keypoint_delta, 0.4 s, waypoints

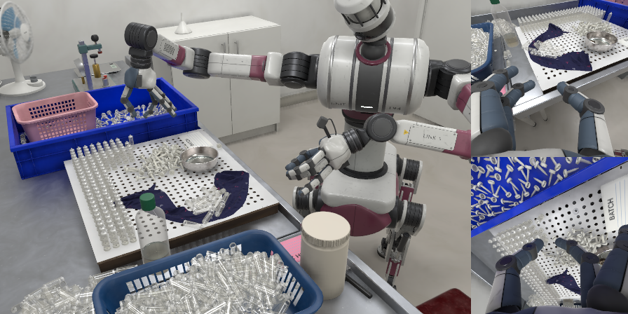R -315 513 1258, -15 99 -4, 98 15 11, 18, tips 0 -19 145, 23 103 129, 0 17 146, -23 103 129. L 125 562 961, -90 44 -6, -2 10 99, 36, tips 0 22 145, 23 -58 147, 0 -32 147, -23 -88 140. Camera 676, -2 48 88, 100 4 0

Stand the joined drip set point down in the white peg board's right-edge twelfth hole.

R559477499465487489471500489t500500500i500500500m500500500r500500499 L500500500t500500500i500501500m500500500r500500500
